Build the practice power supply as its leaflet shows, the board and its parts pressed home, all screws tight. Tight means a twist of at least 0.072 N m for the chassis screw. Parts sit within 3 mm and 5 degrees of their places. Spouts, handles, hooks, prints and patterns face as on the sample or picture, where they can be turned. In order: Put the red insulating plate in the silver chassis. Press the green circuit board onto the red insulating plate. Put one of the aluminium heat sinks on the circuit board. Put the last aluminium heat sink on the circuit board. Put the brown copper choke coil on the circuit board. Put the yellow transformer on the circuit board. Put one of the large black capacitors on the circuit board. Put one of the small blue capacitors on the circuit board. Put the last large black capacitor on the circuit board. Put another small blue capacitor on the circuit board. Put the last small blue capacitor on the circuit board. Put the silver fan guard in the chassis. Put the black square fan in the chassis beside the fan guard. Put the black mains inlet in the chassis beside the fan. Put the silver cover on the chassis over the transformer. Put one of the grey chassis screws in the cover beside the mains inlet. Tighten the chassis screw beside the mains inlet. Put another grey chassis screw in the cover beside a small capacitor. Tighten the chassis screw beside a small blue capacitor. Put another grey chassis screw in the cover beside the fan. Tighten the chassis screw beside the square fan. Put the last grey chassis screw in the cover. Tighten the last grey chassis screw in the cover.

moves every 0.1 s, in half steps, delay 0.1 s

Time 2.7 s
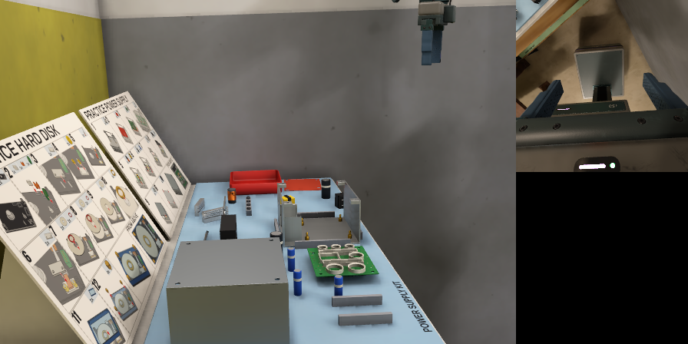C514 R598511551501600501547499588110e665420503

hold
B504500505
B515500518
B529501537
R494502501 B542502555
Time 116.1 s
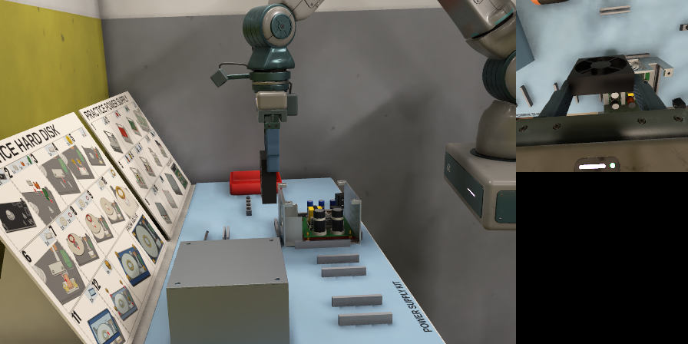C514 R505548475499600500498500600077e571439507

R541532551
R516562519
R500564503
R498544499
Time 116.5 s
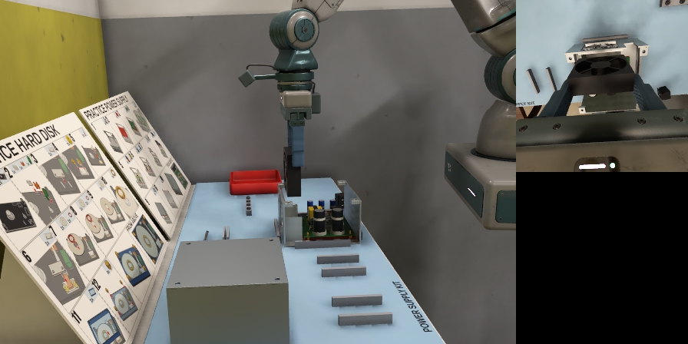C514 R515550486500600500498500600077e576436512

R500520500
hold
hold
hold
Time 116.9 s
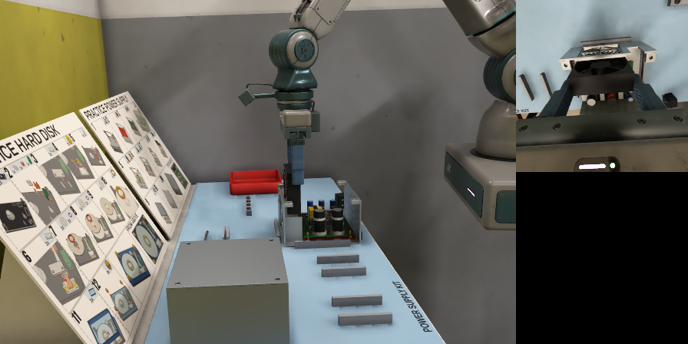C514 R515559486500600500498500600077e572438511

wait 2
R500502500
R500506500
R497508500
R500510500
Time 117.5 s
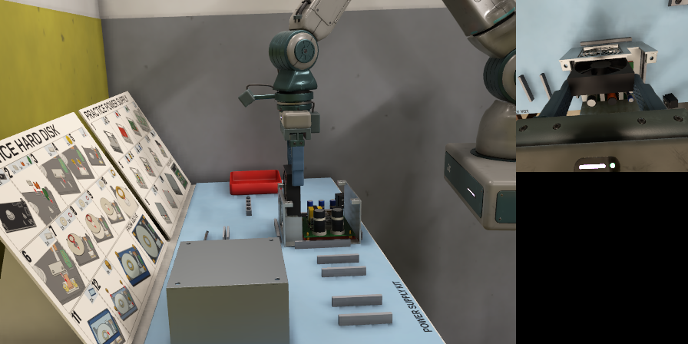C514 R514559486500600500497500600077e572438511

R500508500
hold
hold
hold
R500512500
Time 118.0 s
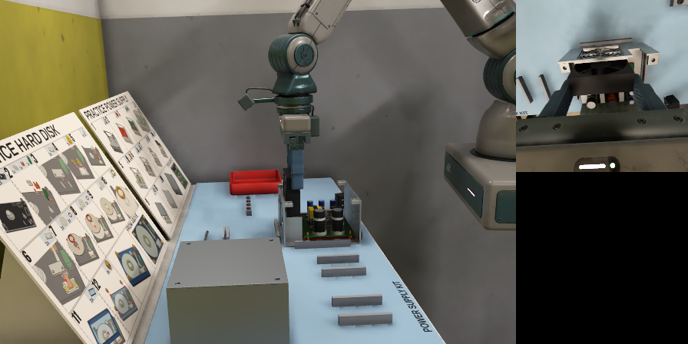C514 R514561486500600500497500600077e571439511

R500524500
R500532500
R502530501
R502530501
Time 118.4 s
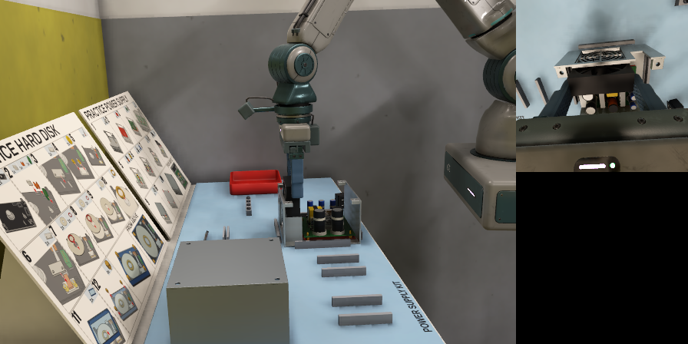C514 R514566486500600500498500600077e569441510

R500528500
R500522500
R500514500
hold
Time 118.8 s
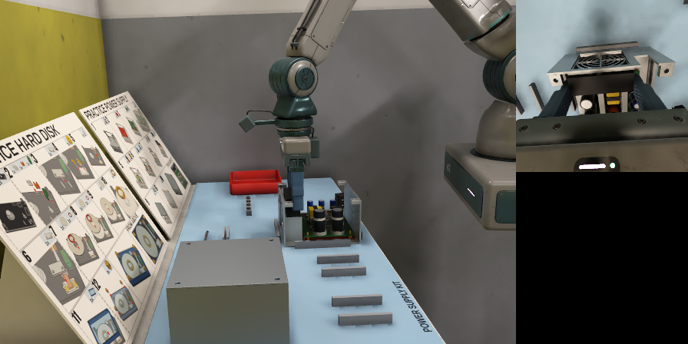C514 R514571486500600500497500600077e565444509

R500502500
hold
hold
R500500500500500500510
R500500500500500500506
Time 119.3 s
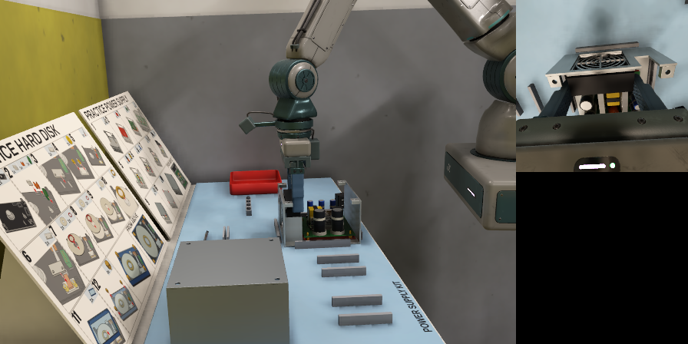C514 R514572486500600500497500600080e565444509

R500496500
R500480500
R503460502
R516444522500496500500
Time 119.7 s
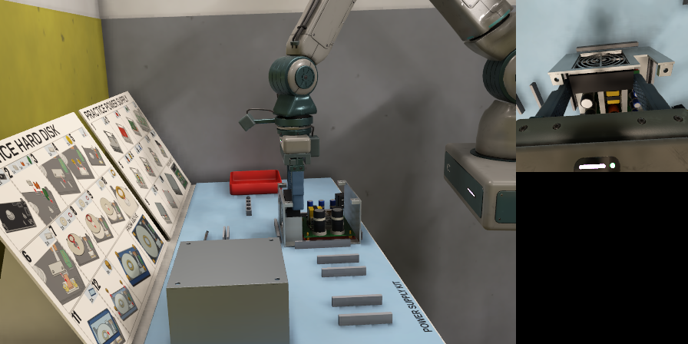C514 R514569486500600500497500600083e566444509

R532442544500492500493
R548460572500488500500e559462547
R563484593500486500489e557468551
R570502603498486499500
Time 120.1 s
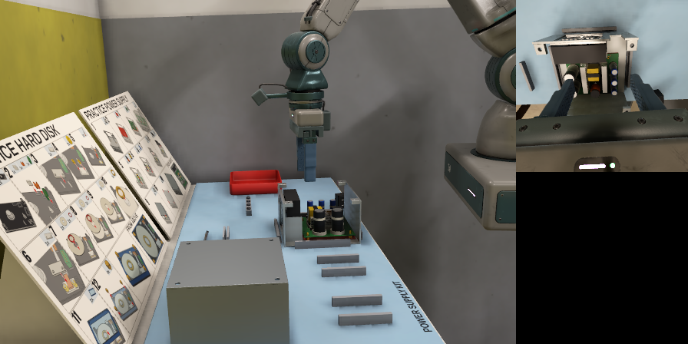C514 R522559497499600500491499600065e576436515

R573508603498488499490
R570520600500486500500
R566532595501484498488
R552550574501486498500
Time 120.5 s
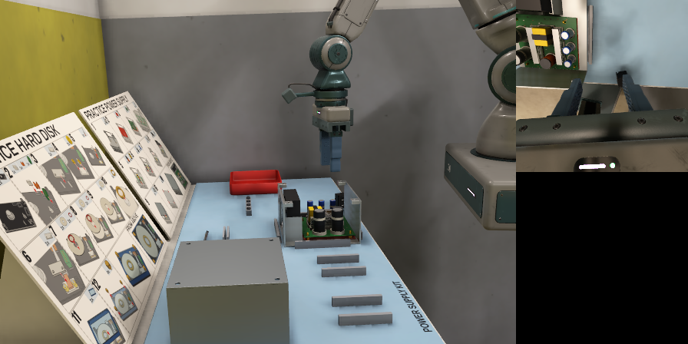C514 R535561515499600500482500598055e587431525

R534562551500490500493
R516558525
R506542509
R500522500503500500500
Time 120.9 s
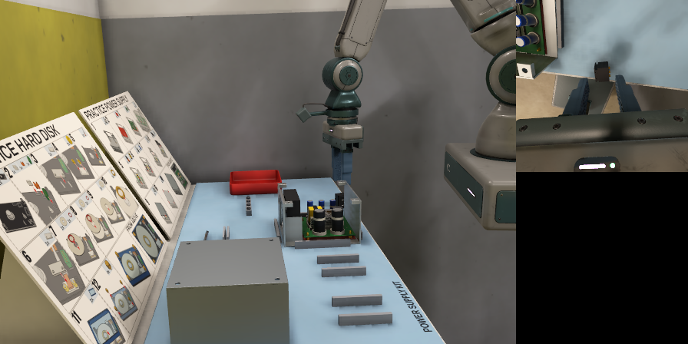C514 R543574527500600499475501597036e583435532

hold
hold
hold
R500512500
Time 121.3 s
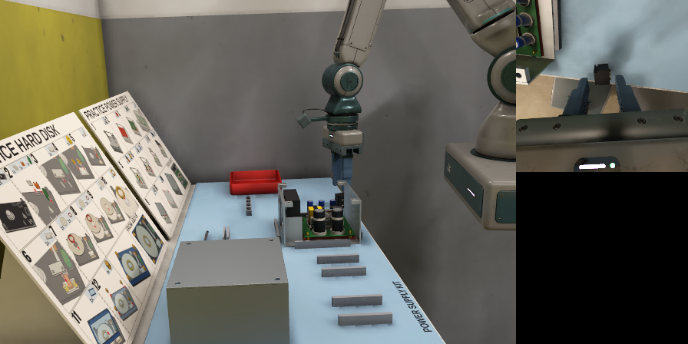C514 R543576527500600500475500597036e580437531

R501526498500502500500
R500530497
R500524500
R500514500
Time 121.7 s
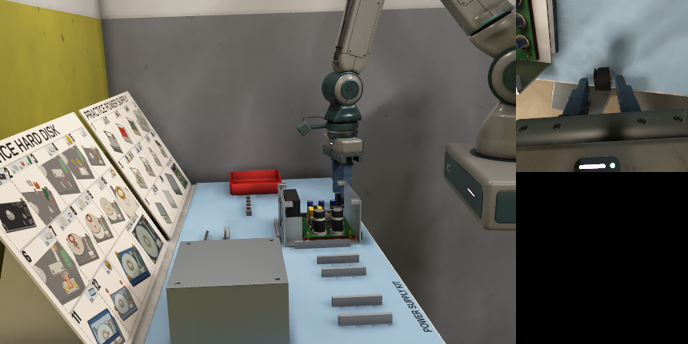C514 R543580526500600500475500597036e576439530

hold
hold
hold
R500500500500500500464
hold
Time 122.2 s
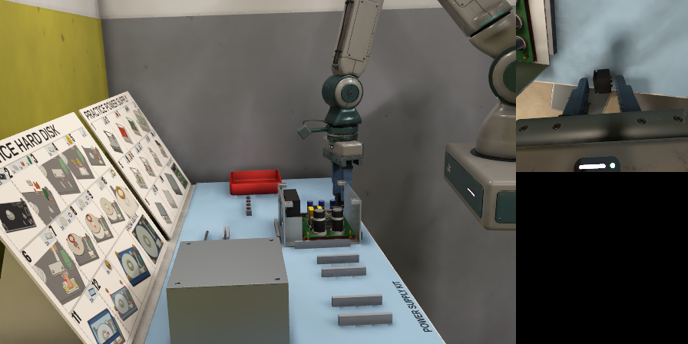C514 R543582527500600500475500597036e574440530

hold
hold
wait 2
R500482500500504500500
R497464498500512500500
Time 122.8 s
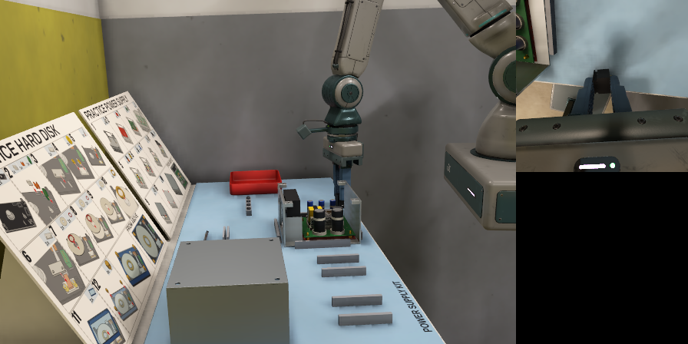C514 R543581527500600500476500597021e574440530

R486452489500532500500
R473450477499550502500
R461454468500564500500
R455460463500572500500
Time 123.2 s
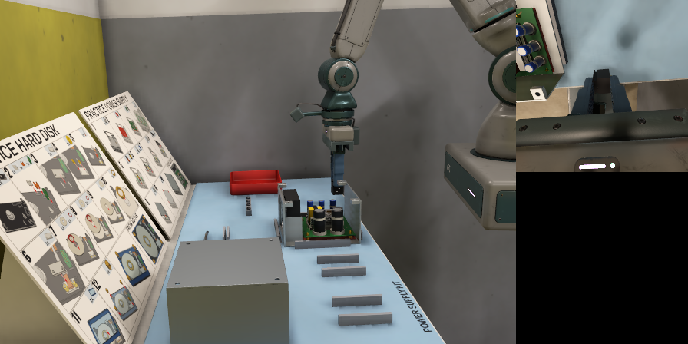C514 R539572524499600500502500600021e580435527

R449462459500574500500
R444462455499574502500e497498465
R441462453499574502500
R441464453500574500500
